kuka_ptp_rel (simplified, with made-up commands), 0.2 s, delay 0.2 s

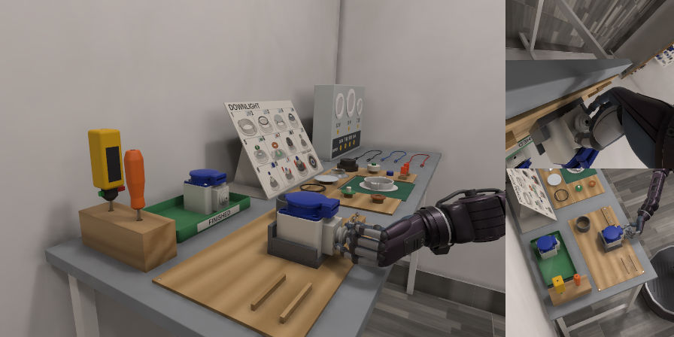R joints 49 60 -80 132 -7 -19 -40, 450 -42 48, 95 33 0, -30 87 -38, 19, tips 13 15 105, 17 60 106, 4 33 90, -8 26 75, -17 33 79. Torso joints 547. Base. Camera 131 372 283, 80 -56 -23, -57 -82 0

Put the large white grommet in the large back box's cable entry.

GRIP(3.5)
